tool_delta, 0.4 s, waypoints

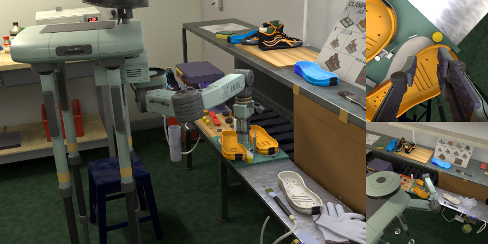R 214 751 1612, 3 100 -9, -55 -5 -83, 30. Base. Camera 859, -2 38 92, 100 5 0

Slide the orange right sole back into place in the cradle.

R478487501499499527518 B500500500
